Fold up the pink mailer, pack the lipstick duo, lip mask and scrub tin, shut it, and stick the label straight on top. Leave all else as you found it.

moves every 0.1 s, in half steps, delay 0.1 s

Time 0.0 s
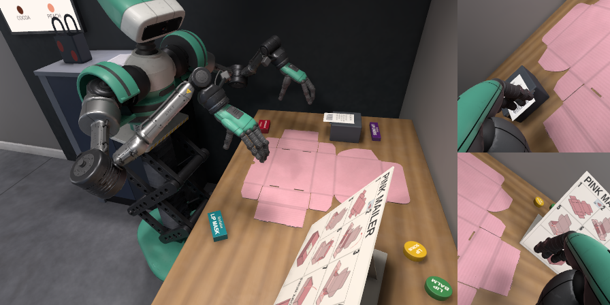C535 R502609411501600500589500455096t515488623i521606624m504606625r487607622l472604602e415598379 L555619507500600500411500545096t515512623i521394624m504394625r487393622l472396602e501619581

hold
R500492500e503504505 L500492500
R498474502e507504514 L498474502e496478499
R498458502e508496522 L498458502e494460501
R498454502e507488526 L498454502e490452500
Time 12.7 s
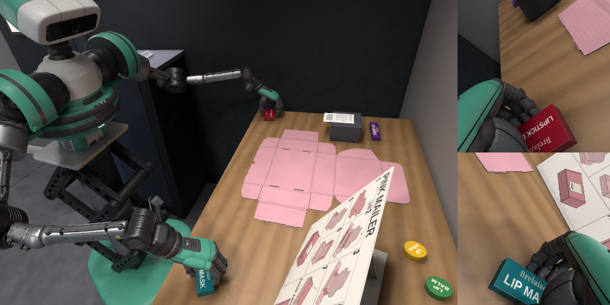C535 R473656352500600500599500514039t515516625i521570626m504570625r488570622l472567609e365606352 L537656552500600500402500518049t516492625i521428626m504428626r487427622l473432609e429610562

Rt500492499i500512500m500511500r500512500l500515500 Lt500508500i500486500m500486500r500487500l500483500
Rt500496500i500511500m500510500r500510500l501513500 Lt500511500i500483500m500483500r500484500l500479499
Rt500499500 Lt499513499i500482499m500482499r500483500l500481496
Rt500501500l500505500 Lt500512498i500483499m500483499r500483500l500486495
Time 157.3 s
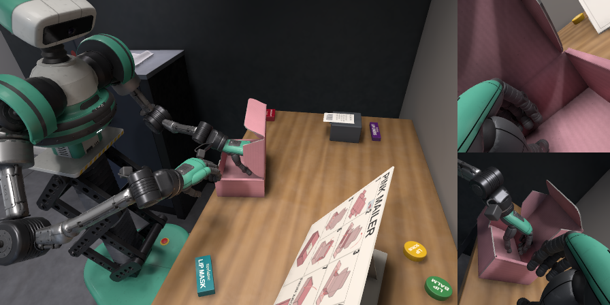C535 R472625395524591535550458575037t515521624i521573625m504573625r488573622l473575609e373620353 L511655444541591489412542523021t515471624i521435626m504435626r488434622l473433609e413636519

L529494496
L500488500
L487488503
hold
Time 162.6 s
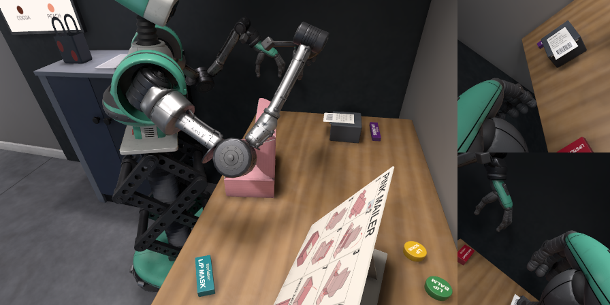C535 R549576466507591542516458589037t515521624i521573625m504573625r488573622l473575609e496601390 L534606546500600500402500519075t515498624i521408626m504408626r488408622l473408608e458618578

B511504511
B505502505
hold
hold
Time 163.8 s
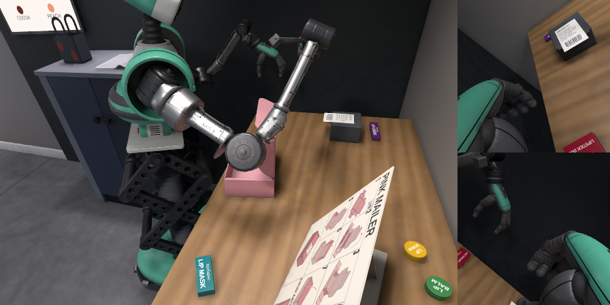C535 R553576472506591542513458590037t515521624i521573625m504573625r488573622l473575609e503601395 L536612553500600500401500516075t515498624i521408626m504408626r488408622l473408608e457620582

L496620497
L496614497
L496604499
L496588499
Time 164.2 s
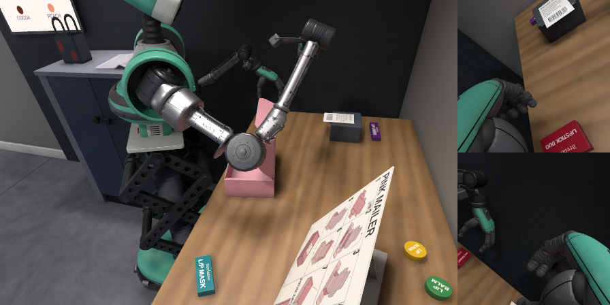C535 R553576472506591542513458590037t515521624i521573625m504573625r488573622l473575609e503601395 L535636552500600500401500516075t515498624i521408626m504408626r488408622l473408608e442627580

L498570500
L498540500
L498516500
hold
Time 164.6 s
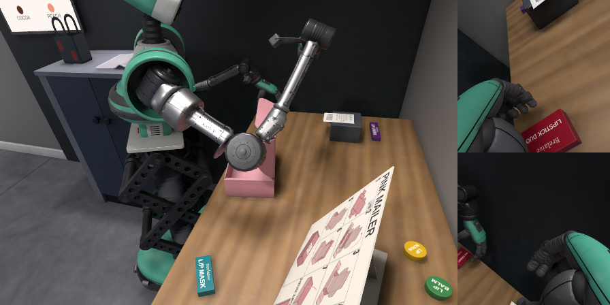C535 R553576473506591542513458590037t515521624i521573625m504573625r488573622l473575609e503601395 L535648552500600500401500516075t515498624i521408626m504408626r488408622l473408608e435630579

hold
L498510500t500495500i500503500m500505500r500504500l499506501
L498522502500498500500l499506501
L498532502t500495500i500503500m500505500r500504500l500504500
L498532500t500496500i500503500m500505500r500504500l500499499
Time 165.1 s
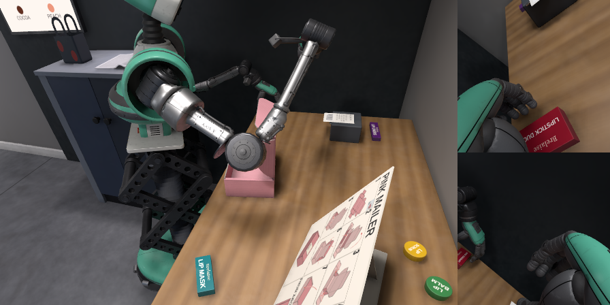C535 R553576472506591542513458590037t515521624i521573625m504573625r488573622l473575609e503601395 L535650552500600500401500516071t515496624i521410626m504411626r488410622l473413610e434630579

L498530498t500496500i500503500m500505500r500505500l499497498
L500524500t500496500i500503500m500505500r500505500l499497498
L500512500t500496500i500503500m500505500r500505500l499496498
Lt500496500i500504500m500506500r500505500l499496498
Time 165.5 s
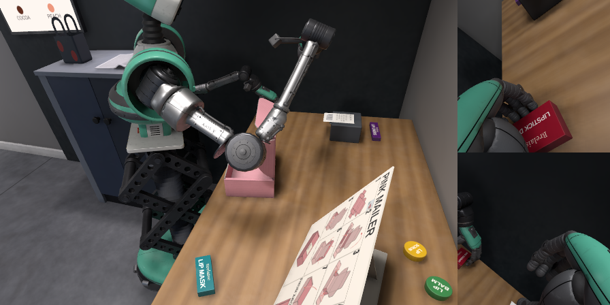C535 R553576472506591542513458590037t515521624i521573625m504573625r488573622l473575609e503601395 L535657552500600500401500515059t515490624i521414626m504418626r488416622l474418611e432631578

Lt500496500m500506500r500505500l499492498
Lt500496500i500504500m500506500r500505500
Lt500501500i500504500m500501500r500505500
Lt500501500i500504500m500500499r500505500
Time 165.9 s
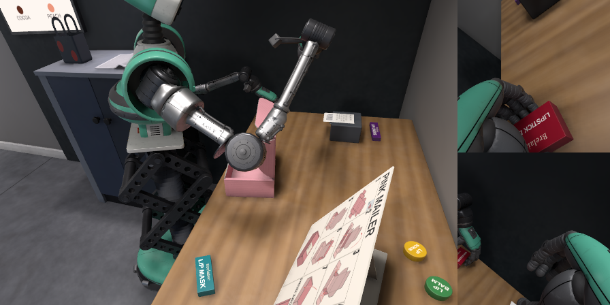C535 R553576472506591542513458590037t515521624i521573625m504573625r488573622l473575609e503601395 L535657552500600500401500515050t515486624i521418626m504424626r488423622l473412610e432631577

Li500505500r500501500
Li500505500
Li500506500
Li500506500
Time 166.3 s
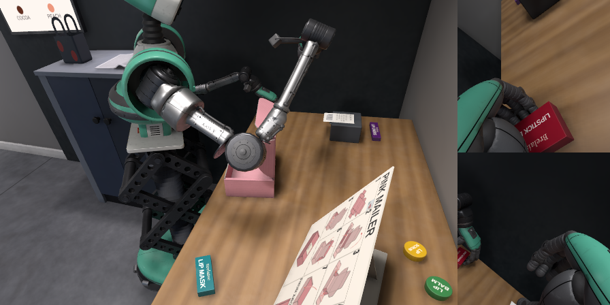C535 R553576472506591542513458590037t515521624i521573625m504573625r488573622l473575609e503601395 L535657552500600500401500515049t515488625i521424626m504424625r488425622l473410609e432631577

Lt500495500i500503499m500501500r500501500
L500498500t501487499i500504499m500503500r500502499
L500488500t501480497i500507498m500504499r500503499
L500474500i500509498
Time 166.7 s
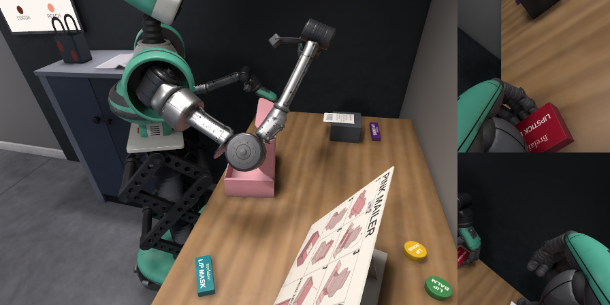C535 R553576472506591542513458590037t515521624i521573625m504573625r488573622l473575609e503601395 L535657552500600500401500515047t515487625i521426626m504425625r488425622l473410609e432631577

L500454500t501482497i499512498m500505499
L500438500m500506499
L502424500t500483497
L502422500t500482497
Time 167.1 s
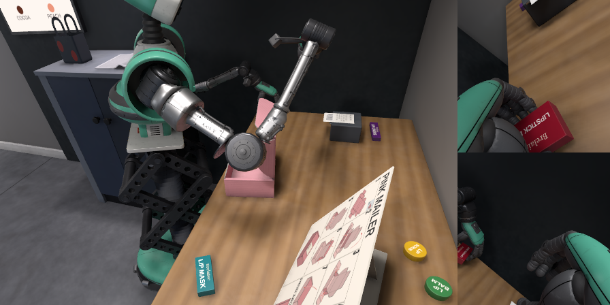C535 R553576472506591542513458590037t515521624i521573625m504573625r488573622l473575609e503601395 L535651552501600500401501515045t516485624i521425625m504425625r487425621l473410609e434630579

L500448500
hold
hold
hold
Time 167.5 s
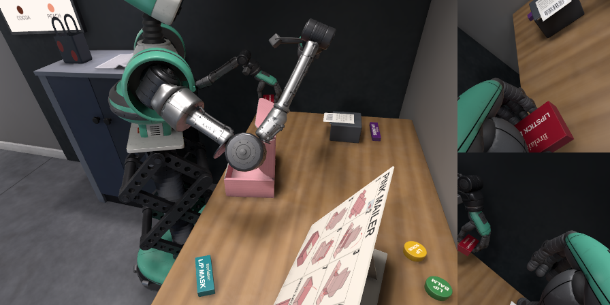C535 R553576472506591542513458590037t515521624i521573625m504573625r488573622l473575609e503601395 L535638552500600500401500515045t516486624i521426626m503426625r487426621l473410609e439628580

R516522461494518501500t500494500i500506500m500505500r500506500l500505500
R533544421485538503500t500488500i500511500m500511500r500511500l500508500
R540556398481548504500t500484500i500515500m500515500r500514500l500515499
R540554398481548504500t500485500i500514500m500514500r500514500l500514498
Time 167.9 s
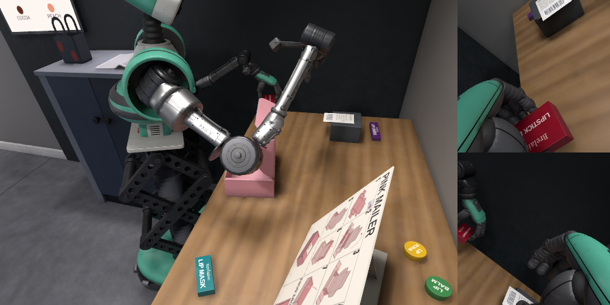C535 R557580465510593536525462589048t515516624i521579625m504578625r488579622l473580609e499602390 L535639552500600500401500515045t516486624i521426626m503426625r487426621l473410609e439628580

R543554401481546504500
R543554403481546504500 Lt499482497i500511498
R543556403481546504500
R543556401481548502500 L500498500
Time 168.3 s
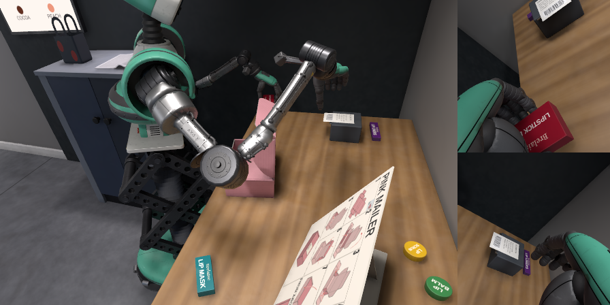C535 R564590446516596522551473582075t515502624i521592625m504592625r488592622l473594607e488600379 L535638552500600500401500515045t516486624i521426626m503426625r487426621l473410609e439628580

R545554401481548502500
R543556401481548504500
R545556403481546504500
R545556403479546504500
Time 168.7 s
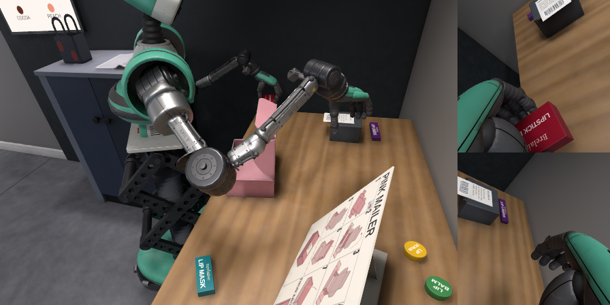C535 R575604422517599501579486560077t515501624i521592625m504592625r488593622l473594607e482598373 L535638552500600500401500515045t515486624i521426626m503426625r487426621l473410609e439628580

R545556401479548504500
R545556401481548502500
R547556402481548502500
R547558402481546504500
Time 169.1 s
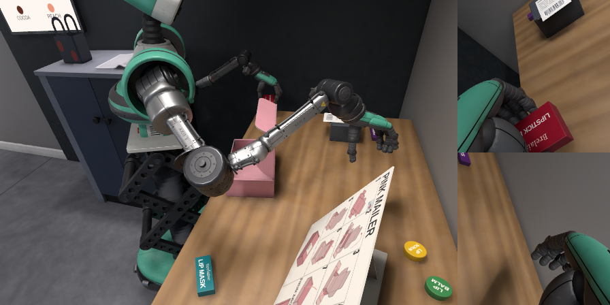C535 R583614404512598485593494535077t515501624i521592625m504592625r488593622l473594607e482597372 L535638552500600500401500515045t515486624i521426626m503426625r487426621l473410609e439628580

R547558402479546504500
R547558402479548502500
R549556402479548502500
R548556406481546502500
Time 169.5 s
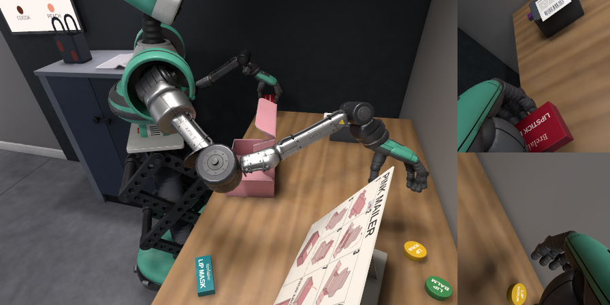C535 R593627380500595469600500499077t515501624i521592625m504592625r488593622l473594607e488599378 L535638552500600500401500515045t515486624i521426626m503426625r487426621l473410609e439628580

R542558419483540503500
R532562435485532501500
R520564463490518500500
R509562488
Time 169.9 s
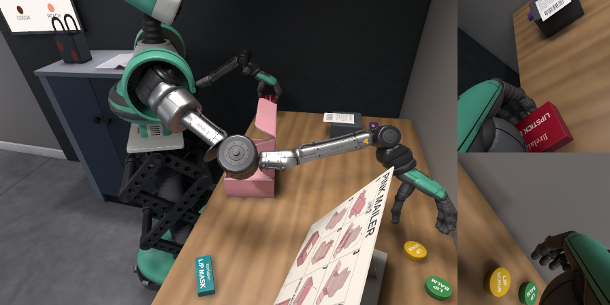C535 R601639362487591461595501470077t515501624i521592625m504592625r488593622l473594607e499599388 L535638552500600500401500515045t515486624i521426626m503426625r487426621l473410609e439628580

R502542500
hold
hold
hold
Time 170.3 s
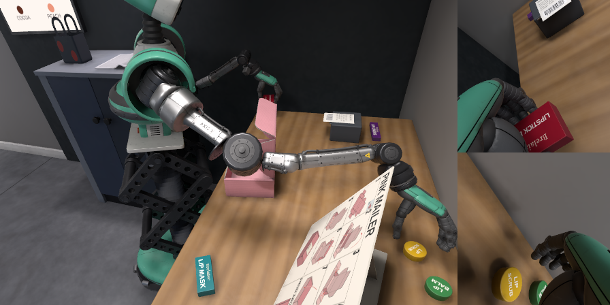C535 R602648360486590459595500467077t515501624i521592625m504592625r488593622l473594607e501601392 L535638552500600500401500515045t515486624i521426626m503426625r487426621l473410609e439628580

hold
hold
R502498502
hold
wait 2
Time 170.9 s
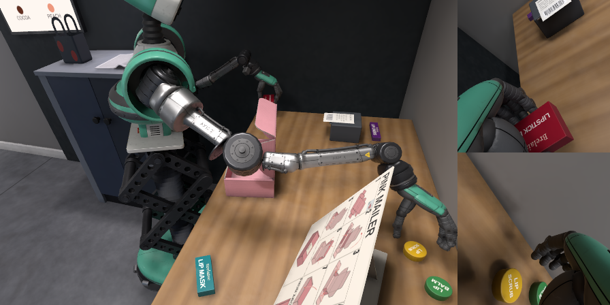C535 R602648361486590459595500468077t515501624i521592625m504592625r488593622l473594607e501601392 L535638552500600500401500515045t515486624i521426626m503426625r487426621l473410609e439628580

R500510500t500503500i500497500m500497500r500498500l500491502
R500522498t500505500i500495500m500495500r500496500l500489502
R500532498i500495500m500495500r500496500l500490501
R500534500t500505500i500495500m500495500r500495500l500494500
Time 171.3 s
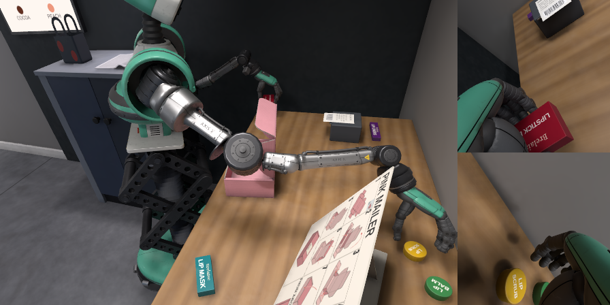C535 R602651360486590459595500468069t515504624i521589625m504589625r488590622l473584609e501601392 L535638552500600500401500515045t515486624i521426626m503426625r487426621l473410609e439628580

R500530502t500505500i500495500m500495500r500495500l500494500
R500522502i500495500m500495500r500495500l500494500
R500512500t500504500i500495500m500495500r500495500l500494500
Rt500504500i500495500m500495500r500495500l500494500
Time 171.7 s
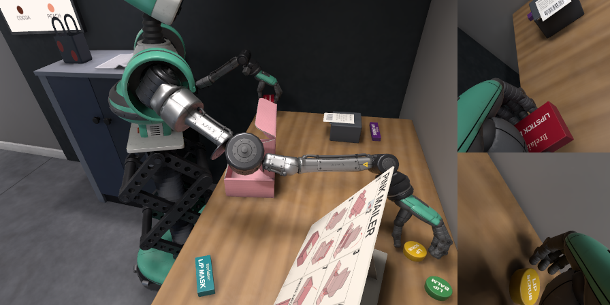C535 R602657361486590459595500468058t515509624i521582625m504583625r488584622l473576609e502602394 L535638552500600500401500515045t515486624i521426626m503426625r487426621l473410609e439628580

Rt500505500i500495500m500495500r500495500l499494500
Rt500505500i500495500m500495500r500495500l499495500 Lt498482497r500502500
Rt500505500i500495500m500495500r500495500l500495500
Rt500505500i500495500m500495500r500495500l500495500
